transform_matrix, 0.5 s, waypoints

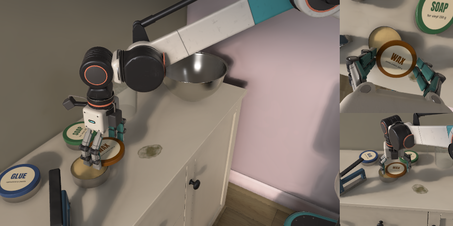R 802 368 869, 8 0 -100, 0 -100 0, 108. Camera 413 858 1413, 31 -76 -58, -93 -38 0
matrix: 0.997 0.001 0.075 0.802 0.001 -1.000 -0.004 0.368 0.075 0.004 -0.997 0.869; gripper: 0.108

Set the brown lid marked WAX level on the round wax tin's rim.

matrix: 0.997 0.001 0.080 0.826 0.001 -1.000 0.000 0.402 0.080 0.000 -0.997 0.858; gripper: 0.098
